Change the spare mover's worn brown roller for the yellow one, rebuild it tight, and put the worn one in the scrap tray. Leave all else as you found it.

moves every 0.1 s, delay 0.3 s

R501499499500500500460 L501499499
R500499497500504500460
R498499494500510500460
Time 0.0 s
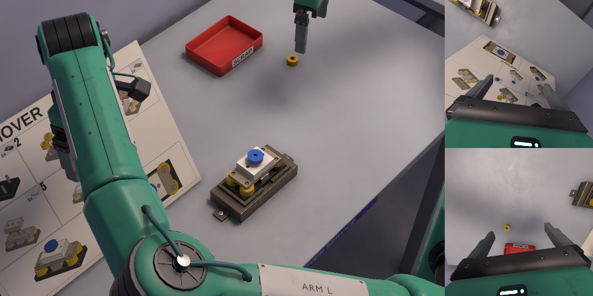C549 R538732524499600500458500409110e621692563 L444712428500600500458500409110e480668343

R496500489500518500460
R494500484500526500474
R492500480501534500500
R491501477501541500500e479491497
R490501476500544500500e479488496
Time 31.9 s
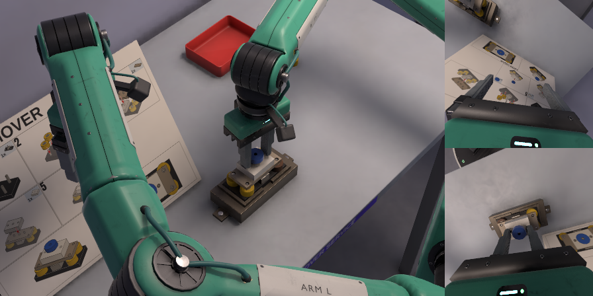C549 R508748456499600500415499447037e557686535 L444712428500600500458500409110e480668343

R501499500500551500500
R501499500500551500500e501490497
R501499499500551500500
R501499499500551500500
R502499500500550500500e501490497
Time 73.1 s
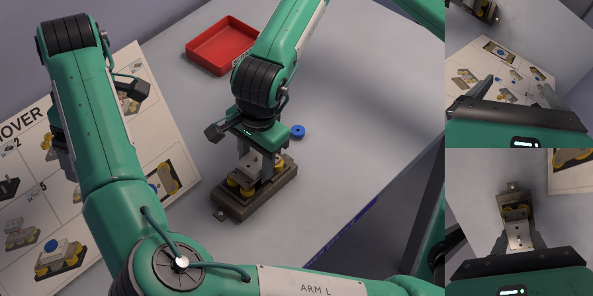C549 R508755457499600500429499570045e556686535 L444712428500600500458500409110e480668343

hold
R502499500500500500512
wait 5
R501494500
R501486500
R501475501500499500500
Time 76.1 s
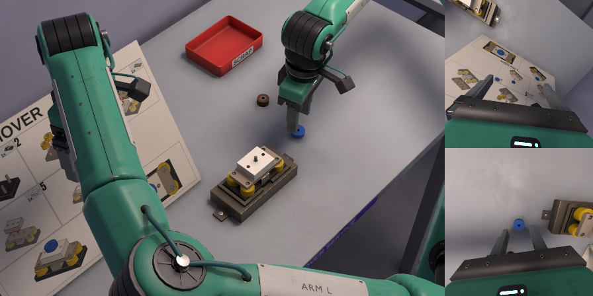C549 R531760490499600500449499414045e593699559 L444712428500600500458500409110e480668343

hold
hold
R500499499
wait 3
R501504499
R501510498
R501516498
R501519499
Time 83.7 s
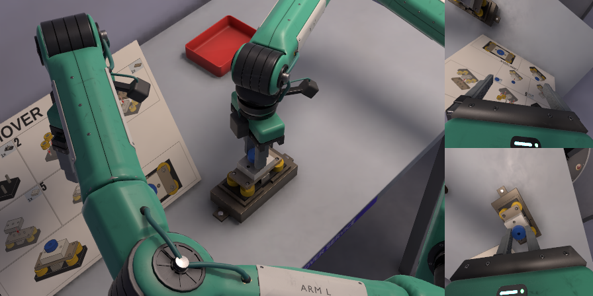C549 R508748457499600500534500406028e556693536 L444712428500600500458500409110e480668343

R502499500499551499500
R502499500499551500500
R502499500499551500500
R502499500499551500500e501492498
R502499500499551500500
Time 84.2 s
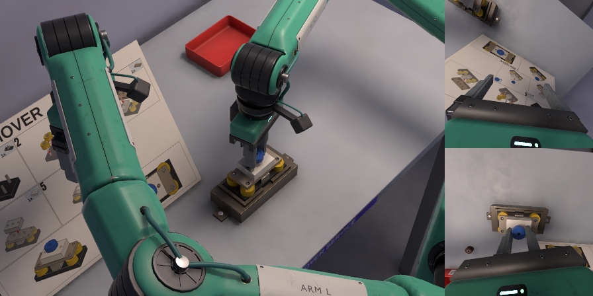C549 R508749457499600500441499419028e557689536 L444712428500600500458500409110e480668343

R502499500499551500500
R502499500499550500500
R502499500499550500500e501490497
R502499500500551500500
R502499500500551500500
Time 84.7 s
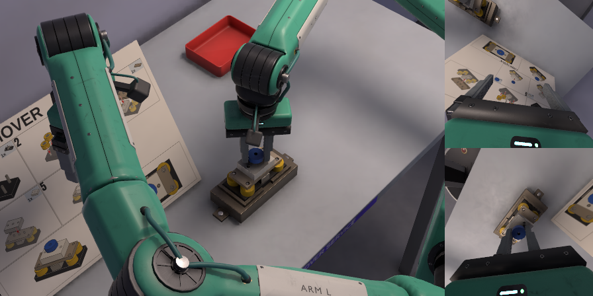C549 R508749457499600500400499503028e557685535 L444712428500600500458500409110e480668343

R502499500500551499500
R502499500499551499500e500491496
R502499500499551500500
R502499499500551500500
R502500499500551499500
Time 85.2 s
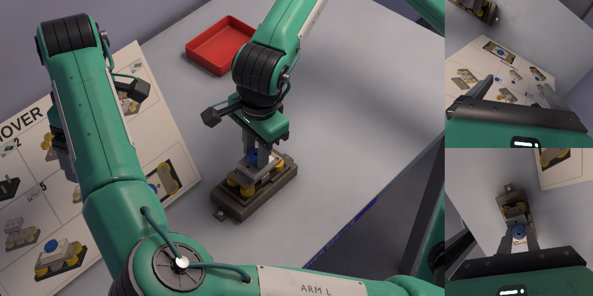C549 R508749457499600500446499584028e558679534 L444712428500600500458500409110e480668343

R502499500499550500500e501490495
R502499500499551500500
R502499500499551500500
R502500500499551499500e501488494
R502500500499551499500
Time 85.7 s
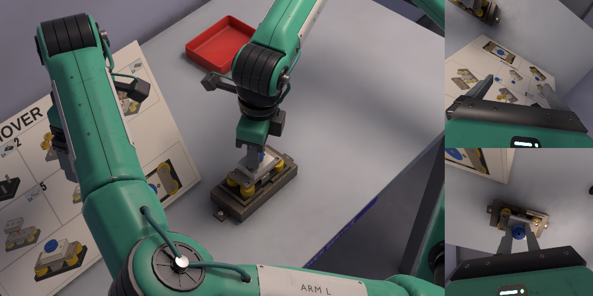C549 R509749457498600500539500592028e559673532 L444712428500600500458500409110e480668343

R502499500500550500500
R502499500500550500500
R502499500500547500500
R502499500500529500500
R502499500500510500500
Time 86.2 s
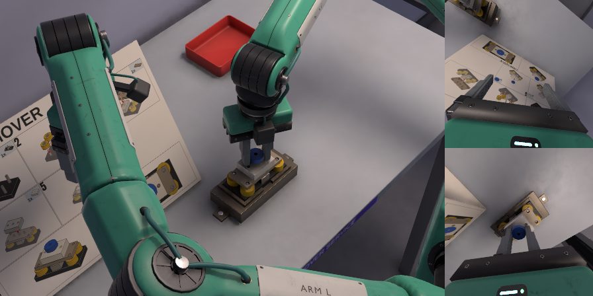C549 R508749456499600500598501519028e560665528 L444712428500600500458500409110e480668343

R502499500500502500500
hold
hold
R502499500500499500510
R502499500500499500509
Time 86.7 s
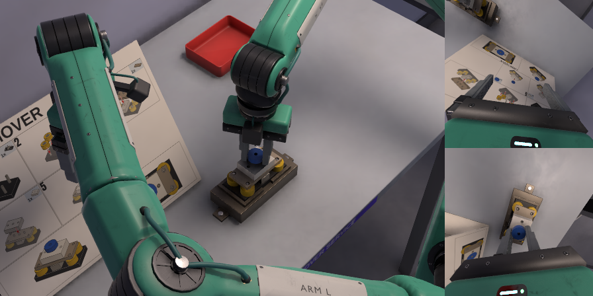C549 R508749456499600500596501473028e560662526 L444712428500600500458500409110e480668343

hold
hold
R501500500500496500500
R501499500500477500500
R501499500500456500500e498513507
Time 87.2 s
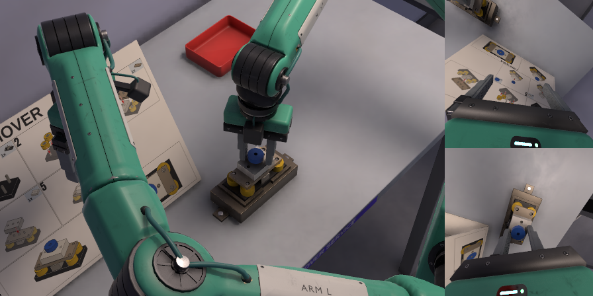C549 R509748456499600500596501474037e561662526 L444712428500600500458500409110e480668343

R501499500500447500500
R501499500500446501500
R501499500500446501500
R501500500500446500500e497514506
R501500500500446500500
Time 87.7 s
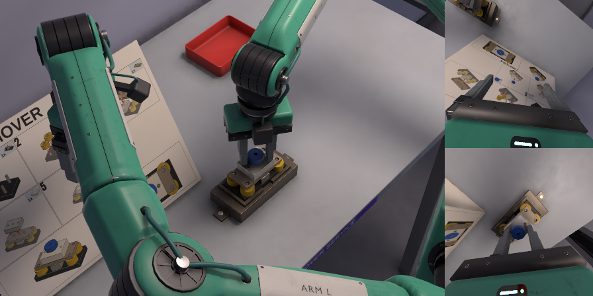C549 R509749456499600500596501529037e560666529 L444712428500600500458500409110e480669343

R501499499500445501500
R501500500500445501500
R501499500500446500500e498512504
R501499500501446500500
R501499500500446501500
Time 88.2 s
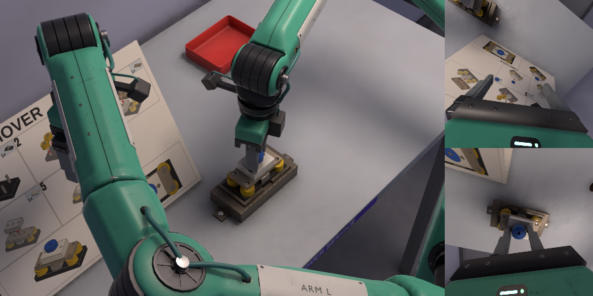C549 R509749456499600500524500597037e559674532 L444712428500600500458500409110e480668343

R501499500500446501500
R501500500500445500500e498510502
R501500500500445500500
R501499500500446501500
R501499500500446501500
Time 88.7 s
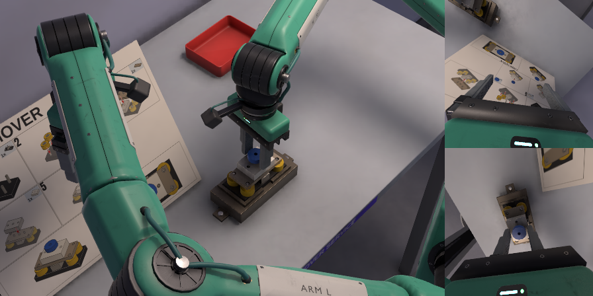C549 R508748457499600500428499570037e558681534 L444712428500600500458500409110e480668343

R501499500501446500500e498508501
R501499500501446500500
R501499500500446501500
R501500500500446501500e499509502
R502499500500445500500
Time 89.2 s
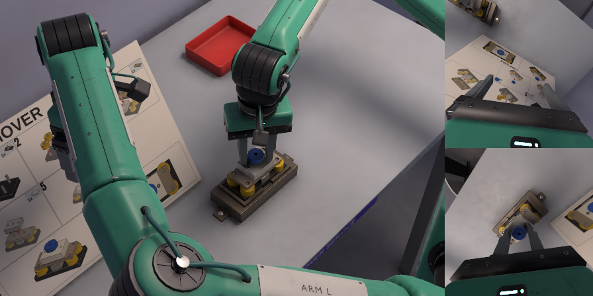C549 R508749457499600500404499473037e557686535 L444712428500600500458500409110e480668343

R501499500501445500500
R501500500501446501500
R501499499500446500500e499507501
R501499500500449500500
R501499500501468500500
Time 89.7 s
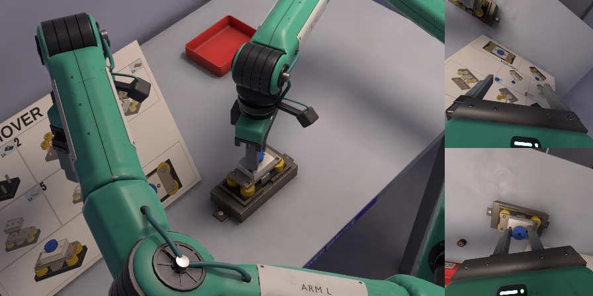C549 R509748457499600500475500403037e556691536 L444712428500600500458500409110e480668343

hold
R501499499500499501500
hold
R501499500500500500463
hold
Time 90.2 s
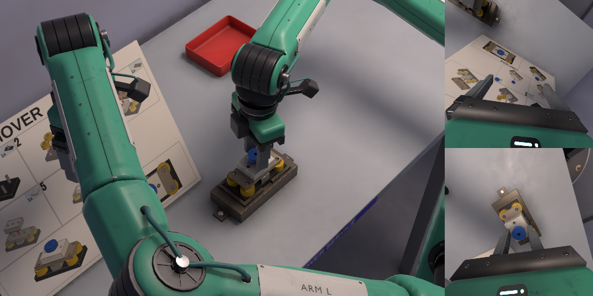C549 R509749457499600500543501410037e556694536 L444712428500600500458500409110e480668343

R501500500
hold
R501500500500513500500
R501500500500535500500
R501500500500550500500e500493498
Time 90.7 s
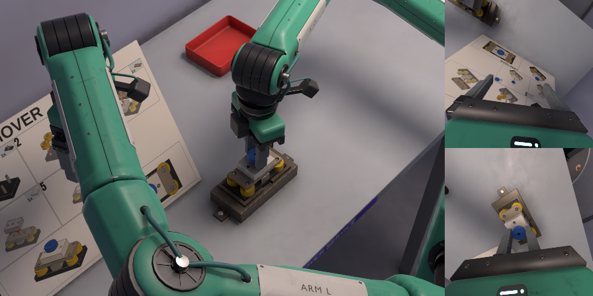C549 R508748457499600500543500410029e556694536 L444712428500600500458500409110e480668343

R501500500500554500500
R501500500500554500500
R501500500499554500500e501493499
R501500500499554500500
R502500500499554500500
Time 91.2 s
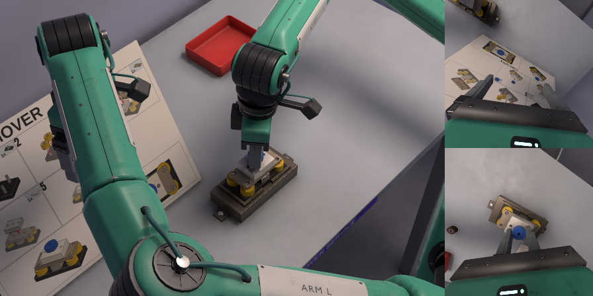C549 R508748457499600500478500402029e556691536 L444712428500600500458500409110e480668343

R502500500499555500500e501492498
R502500500499555500500
R502500500499554500500
R502500500499555500500
R502500500499555500500e501490497
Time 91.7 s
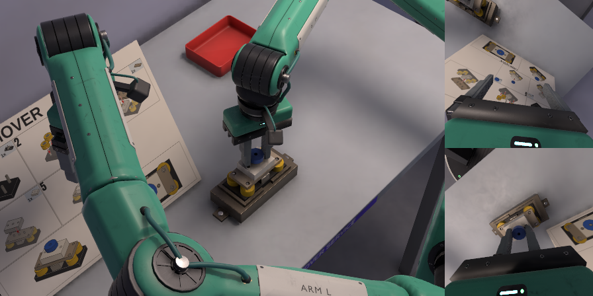C549 R508748457499600500405499469029e557686535 L444712428500600500458500409110e480668343

R502500500499554499500
R502500500500554499500
R502500500500554499500
R502500500499555499500e501491497
R502500500499555500500
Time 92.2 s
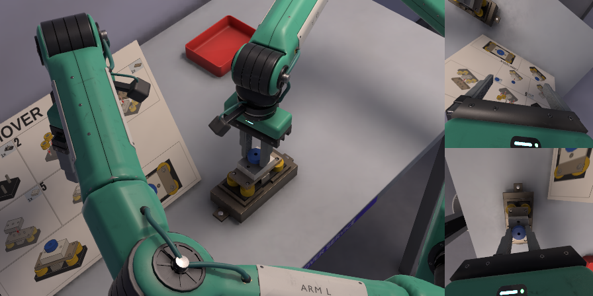C549 R508748457498600500425499567029e558681534 L444712428500600500458500409110e480668343

R502500500499554500500
R502500500499554499500e501489495
R502500500499555499500
R502500500499555500500
R502500500499554500500
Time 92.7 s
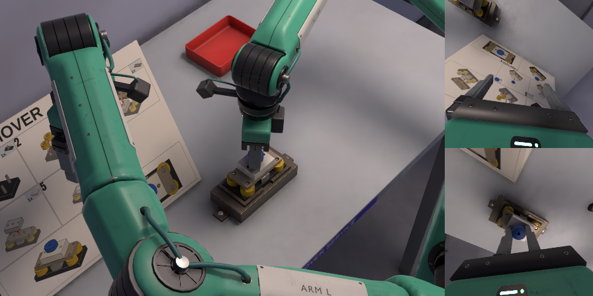C549 R508749457498600500520500598029e559675532 L444712428500600500458500409110e480668343

R502500500499554500500e501487493
R502500500499554500500
R502500500500555500500
R502500500500542500500
R502500500500520500500
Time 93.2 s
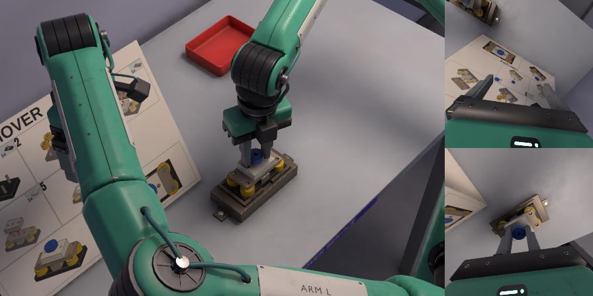C549 R508749457499600500595501532029e560667529 L444712428500600500458500409110e480668343

hold
hold
R502500500500499500510
R502500500500499500508
hold
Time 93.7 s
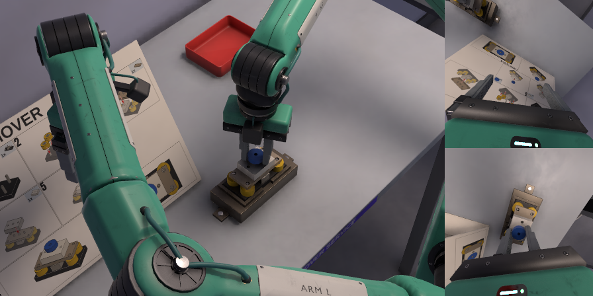C549 R508749457499600500596501473029e561662527 L444712428500600500458500409110e480668343

hold
R500499499500496500500
R501499499500477500500
R501499500500456500500
R501499501500447500500e498515508
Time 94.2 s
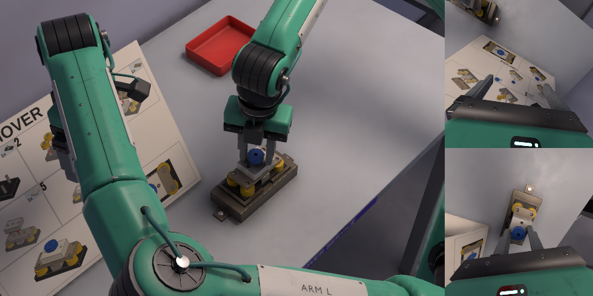C549 R509749457499600500596501474037e561663527 L444712428500600500458500409110e480668343

R501499500500446501500
R501499499500446501500
R501500500500446500500
R501500500500446500500e497514505
R501499500500445501500
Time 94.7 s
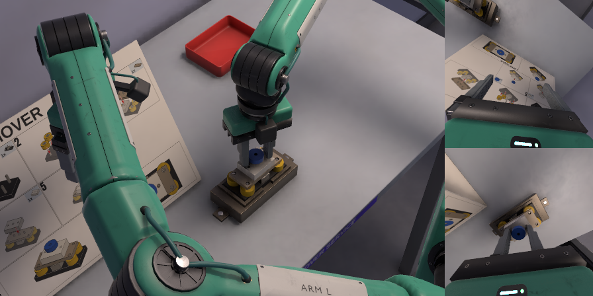C549 R509749457499600500588501548037e560669530 L444712428500600500458500409110e480668343

R501499500501445501500
R501500500501446500500
R501499500500446500500e498512503
R501499500500446500500
R501499499500445501500
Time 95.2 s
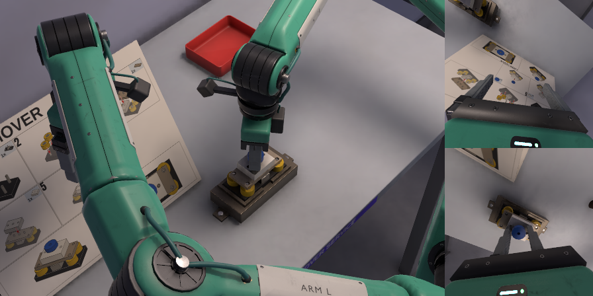C549 R509749457499600500503500600037e558676533 L444712428500600500458500409110e480668343

R501500500500446501500e498511502
R501500500500446500500
R502499500500446500500
R501499500500446500500
R501499500500445501500e498508500
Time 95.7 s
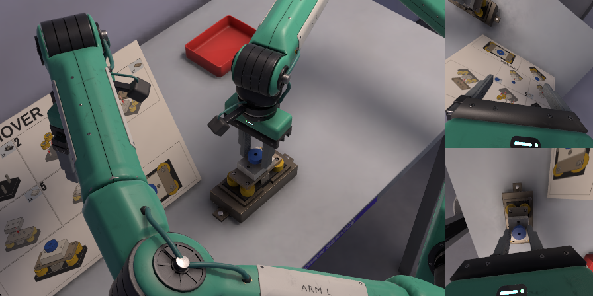C549 R508749457499600500415499553037e557682535 L444712428500600500458500409110e480668343

R501500500500446501500
R501499500501446501500
R501499500501446500500
R501499499500445500500e498508500
R501500500500445500500
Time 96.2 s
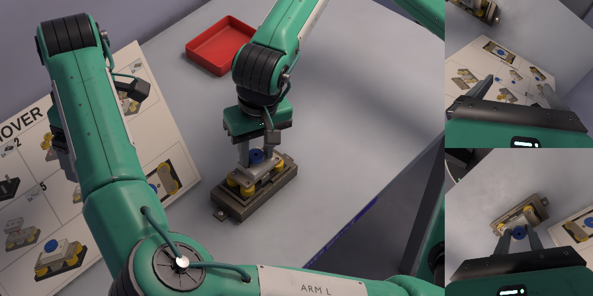C549 R508749457498600499411498454037e557688536 L444712428500600500458500409110e480668343

R501499500501446501500
R501499500501446501500
R502500500500449500500e499505500
R501500500500469500500
R501499500500490500500
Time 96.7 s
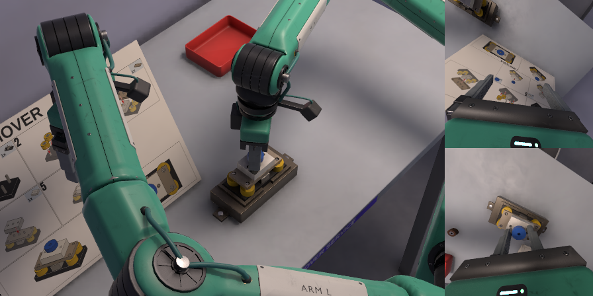C549 R508749457498600500495500400037e556692536 L444712428500600500458500409110e480669343

hold
R501499499500500500500
R501499500500500500463
R501499500
hold
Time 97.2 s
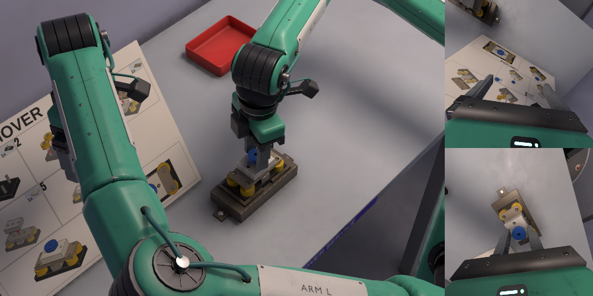C549 R509749457499600500543500410037e556693536 L444712428500600500458500409110e480668343

hold
R501499500500504500500
R501499500500523500500
R501499500500544500500
R501499500500553500500
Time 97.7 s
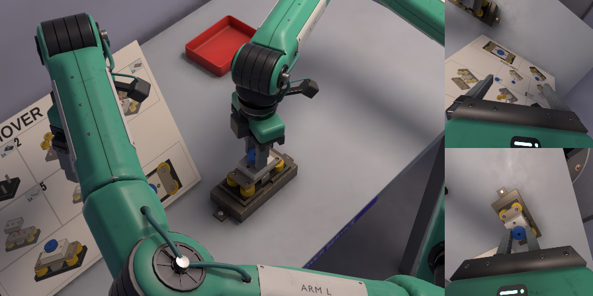C549 R509749457499600500542500409028e556693536 L444712428500600500458500409110e480668343

R501499500500554500500e500492498
R501499500500554500500
R501499500499554500500
R501499500499555499500
R501499500499555499500e501491498
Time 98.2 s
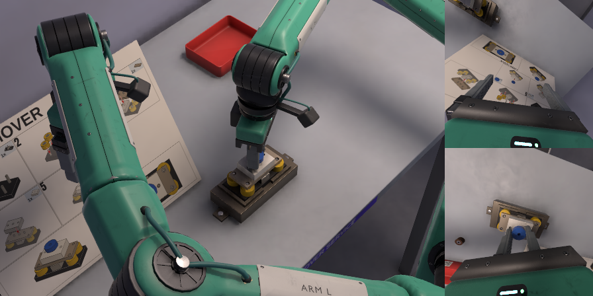C549 R508749457499600500459499409028e556691536 L444712428500600500458500409110e480668343

R501499500500555500500
R502499500500554500500
R502499501500554500500
R502500500500555499500e501491499
R502500500500555499500
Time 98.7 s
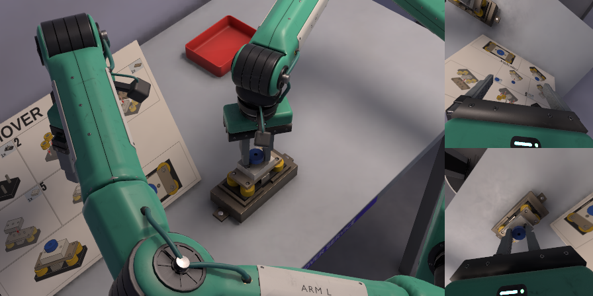C549 R508749457499600500402499479028e557686535 L444712428500600500458500409110e480669343

R502500500499554499500
R502500500499554499500e502490498
R502500500499554499500
R502500500500555499500
R502500500499555499500
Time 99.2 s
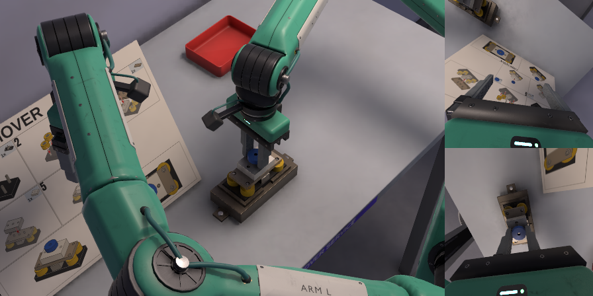C549 R508749457498600500441499581028e557681534 L444712428500600500458500409110e480668343

R503500500499555500500
R503500500500554500500e501488495
R502500500499554499500
R502500499499554500500
R502500499500555500500e501487494
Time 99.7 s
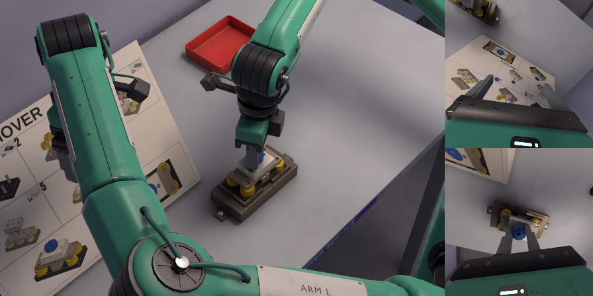C549 R508749457498600500540500592028e558675532 L444712428500600500458500409110e480668343

R502500499500554500500
R502500499499554500500
R502500499499551500500e501486492
R502500499500531500500
R502500499500511500500
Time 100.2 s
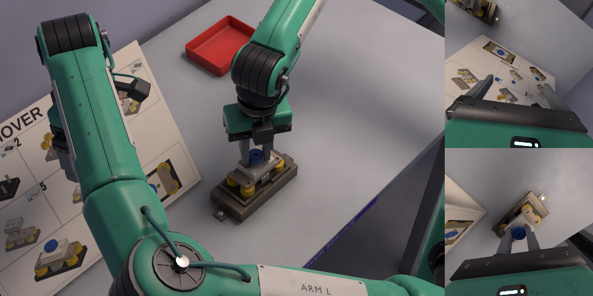C549 R508749457499600500599501512028e560667529 L444712428500600500458500409110e480668343

hold
hold
R502500499500499500510
R502500499500499500509
hold
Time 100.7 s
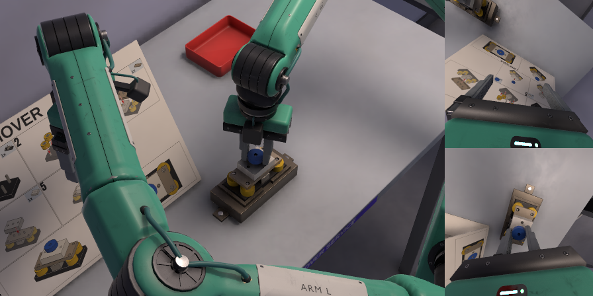C549 R508749457498600500596502473028e560663527 L444712428500600500458500409110e480668343

hold
R500499500500496500500
R500499500500477500500
R501499500500456500500
R501499500500447500500
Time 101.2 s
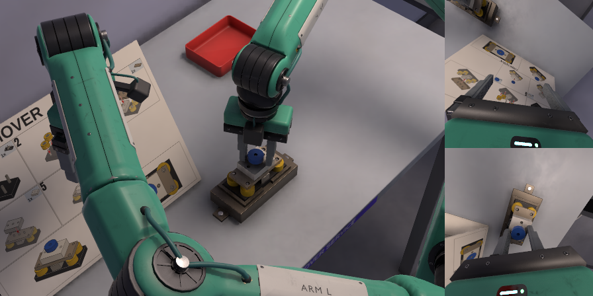C549 R509749456499600500597501474037e560663527 L444712428500600500458500409110e480668343

R501499500500446500500
R501499500500446501500e498514506
R501499500500446501500
R501499500500445501500
R501500500501445501500
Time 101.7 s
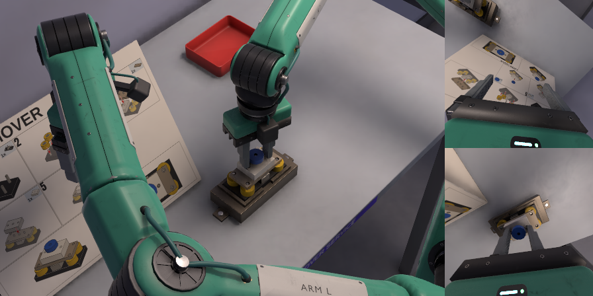C549 R508749457499600500582501557037e559670530 L444712428500600500458500409110e480668343

R501500500501446500500e497512503
R501499500500446500500
R501499499500446500500
R502500500500446501500e498511502
R501499500500445501500
